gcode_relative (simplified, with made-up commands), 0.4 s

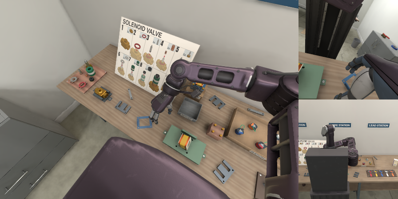R 281 78 791, -10 -22 -97, -90 43 0, 58, tips 13 4 105, 20 74 106, 5 75 105, -8 34 56, -18 33 50. Base. Camera 107 34 1234, 42 26 -87, 53 -85 0

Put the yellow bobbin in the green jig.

G91 G1 X-21.4 Y-83.5 Z-6.4 A-4.5 B2.1 C19.1 S58.3
